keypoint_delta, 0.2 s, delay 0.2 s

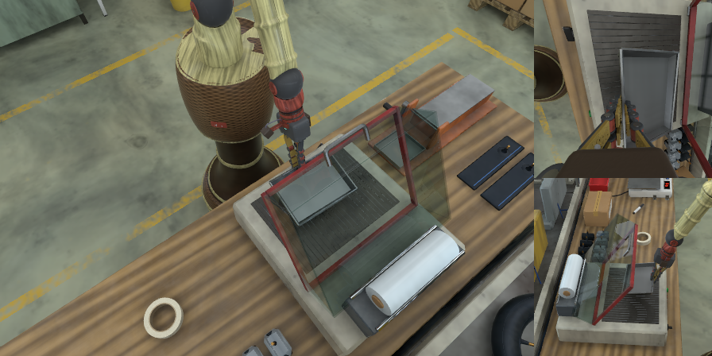R 68 866 556, 15 95 -26, 51 -30 -81, 4. Camera 1084, -3 86 51, 100 4 0

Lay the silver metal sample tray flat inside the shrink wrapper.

R524540496507499495504501504
